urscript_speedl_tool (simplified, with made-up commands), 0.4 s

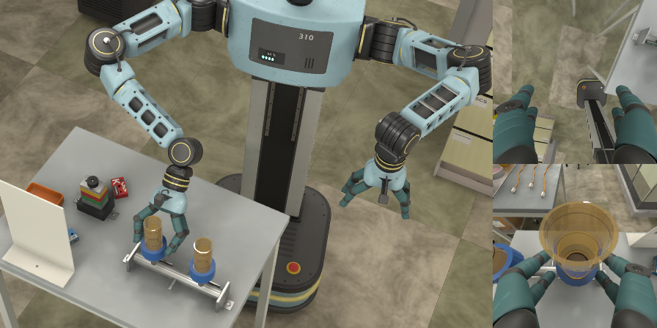R -100 1595 1030, -27 71 -65, -92 1 39, 62, tips 18 -39 131, 19 39 132, -19 39 131, -19 -39 131. L 370 1395 1025, 0 100 0, -98 0 19, 112, tips 19 66 131, 19 -66 131, -19 -66 131, -19 66 131. Base. Camera 1720, 5 78 62, 100 -7 0

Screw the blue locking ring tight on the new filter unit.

right: speedl(in_tool([0.001, 0.002, 0.003, 1.03, -0.01, -0.99]), a=5)
right: rq_move(115)
right: set_thumb([0.000, 0.000, 0.000])
right: set_index([0.000, 0.000, 0.000])
right: set_middle([0.000, 0.000, 0.000])
right: set_ring([0.000, 0.000, 0.000])
left: speedl(in_tool([0.000, 0.002, 0.000, 0.00, 0.00, 0.00]), a=5)
left: rq_move(0)
left: set_thumb([0.000, 0.000, 0.000])
left: set_index([0.000, 0.000, 0.000])
left: set_middle([0.000, 0.000, 0.000])
left: set_ring([0.000, 0.000, 0.000])
set_base([0.000, 0.000, 0.000])
